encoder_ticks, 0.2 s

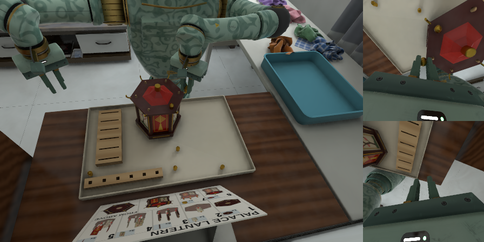R joints 130 76 -94 105 -131 139 -51, 449 -419 267, 0 1 -100, 49 -87 0, 20. L joints 121 11 -92 95 142 -110 79, 463 -10 223, 1 1 -100, -65 -76 -2, 15. Torso joints 215. Base. Camera 954 -164 721, -57 17 -80, 20 98 7
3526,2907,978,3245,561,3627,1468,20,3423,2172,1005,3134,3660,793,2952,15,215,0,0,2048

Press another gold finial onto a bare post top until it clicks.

3526,2906,979,3244,562,3627,1469,20,3444,2137,1007,3142,3678,809,2986,0,215,0,0,2048
